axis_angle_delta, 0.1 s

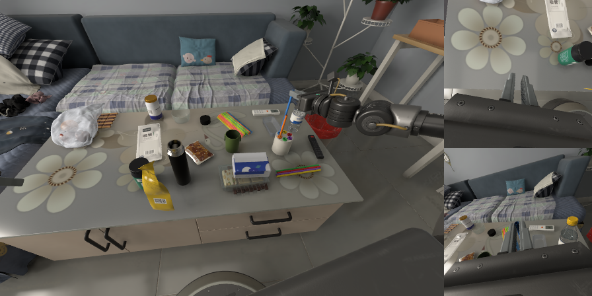R 643 -478 762, 98 7 -20, 7 -100 0, 8. L 560 447 685, 47 -18 -87, -35 -94 0, 14. Base. Camera 127 -24 1099, 67 -21 -71, -30 -95 0

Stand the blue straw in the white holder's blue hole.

right position: 0.2 0.0 -0.4; rotation: -0.67 0.26 0.69 0.7; gripper: 0.9
left position: 0.0 0.0 0.0
base: 0.0 0.0 0.0
